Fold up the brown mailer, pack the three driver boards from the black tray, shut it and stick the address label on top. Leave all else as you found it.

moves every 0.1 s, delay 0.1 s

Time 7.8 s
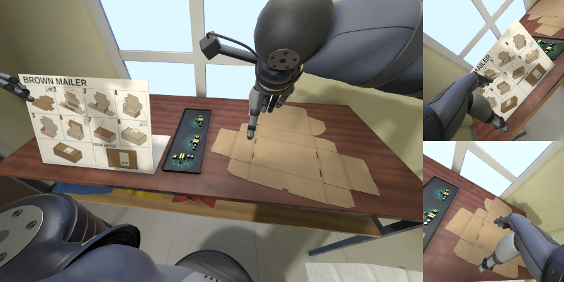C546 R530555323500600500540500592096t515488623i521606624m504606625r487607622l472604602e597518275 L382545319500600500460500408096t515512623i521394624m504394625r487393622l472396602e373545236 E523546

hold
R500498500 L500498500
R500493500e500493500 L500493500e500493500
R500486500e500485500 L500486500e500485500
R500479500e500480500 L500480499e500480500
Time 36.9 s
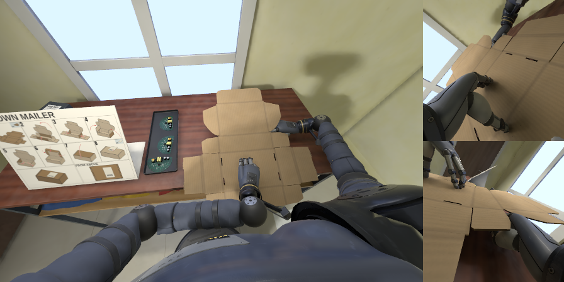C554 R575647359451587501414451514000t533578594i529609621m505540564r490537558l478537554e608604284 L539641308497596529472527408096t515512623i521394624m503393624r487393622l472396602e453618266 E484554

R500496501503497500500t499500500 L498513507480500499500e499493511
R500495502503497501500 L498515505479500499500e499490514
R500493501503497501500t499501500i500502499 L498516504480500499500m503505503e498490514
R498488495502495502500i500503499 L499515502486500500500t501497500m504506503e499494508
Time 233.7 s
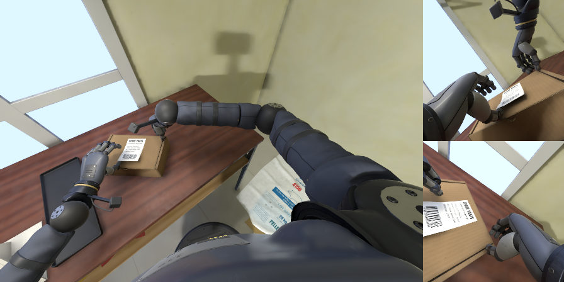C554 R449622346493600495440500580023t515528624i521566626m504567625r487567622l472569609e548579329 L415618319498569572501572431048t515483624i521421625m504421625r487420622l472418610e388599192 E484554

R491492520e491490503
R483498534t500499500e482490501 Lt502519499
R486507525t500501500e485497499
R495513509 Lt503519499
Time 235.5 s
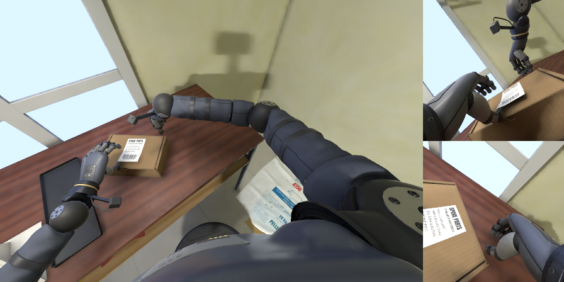C554 R444624356493600495440500580024t515527625i521566626m504567625r488567622l472569609e542577328 L415618319498569572501572431048t516483621i521421625m504421625r487420622l472418610e388599192 E484554

R494488492500503500500
R487478483500505500500
R479483475500504500500
R473497470500504500500
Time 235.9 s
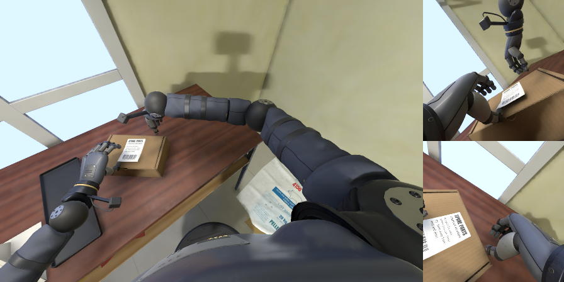C554 R438618350492600495444500583024t515527625i521566626m504567625r487567622l472569609e537576328 L415618319498569572501572431048t516484621i521421625m504421625r487420622l472418610e388599192 E484554

R469503468500505500500
R470504470500504499500e466494490
R479506478500503500500e477488495
R489509488e488494497 Lt502514500
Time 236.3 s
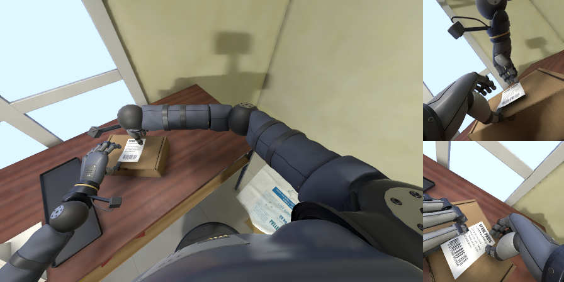C554 R427620338493600496450500586024t515527625i521566626m504567625r487567622l472569609e525574324 L415619319498569572501572431048t516484621i521421625m504421625r487420622l472418610e388599192 E484554

R496511495
R499510498 L502504499
R500508500 L501500497501499500500
R500508500m500500501 L500496496502498500500
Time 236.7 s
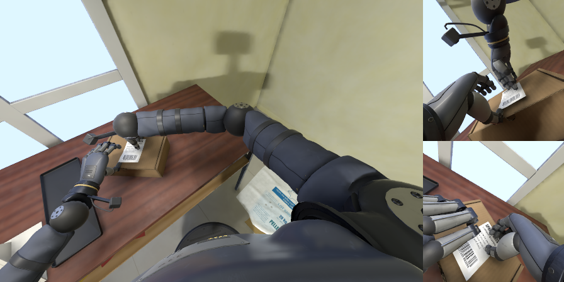C554 R425623336492600496450499587024t515527625i521566626m504566624r487567622l472569609e523575323 L415618318498569572502572431052t517487621i521421625m504421625r487420622l472418610e388599192 E484554

L499494493503498500500
L496493489503498500500t499506500
Rm500501502 L491492485504497500500t498503500
L484493482505496500500t497495501
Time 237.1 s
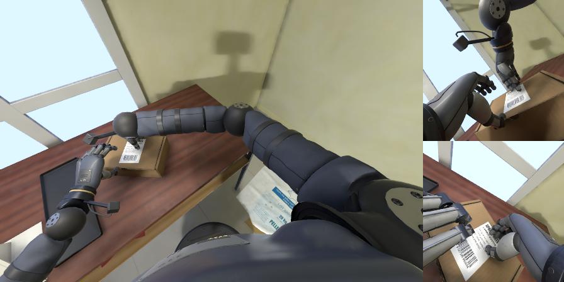C554 R425623336492600496450499587024t515527625i521566626m504566624r487567622l472569609e523575323 L413615313495566575504575434061t517496622i521421625m504421625r487420622l472418610e393600184 E484554

L474494479507496501500t498491502
Rt500501499m499501502 L465495476508495501500t499491502
Rm499502502 L460497474508494501500
L462497476508494501500t500497501
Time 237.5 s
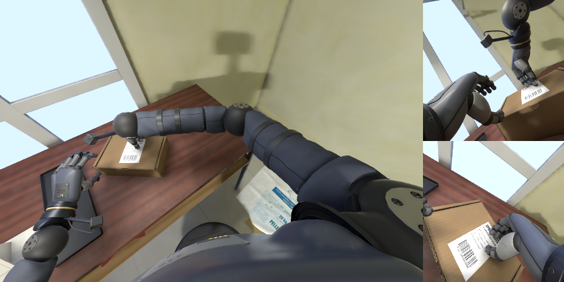C554 R425623337492600497450499587023t515528624i521566626m504565624r487567622l472569609e523575323 L399612303488557582507582444051t515487624i521421625m504421625r487420622l472418610e412606171 E484554

L477499485505496500500
Rt500500501m500503503 L492500496
hold
Rm501503503
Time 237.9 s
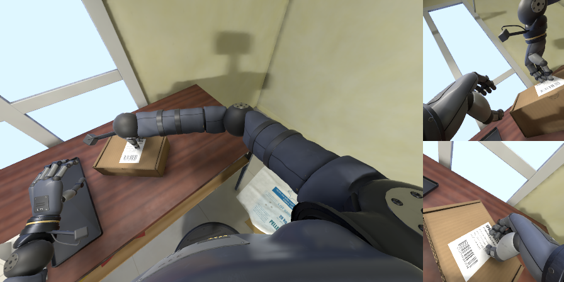C554 R425623337492600497450498587023t515528624i521566626m503565625r487567622l472569609e523575323 L393611299486553584509585448050t515486625i521421625m504421625r487420622l472418610e420609170 E484554

Rt500499500m501504503
hold
L499501502
Rm500505503
R501509499498500499500
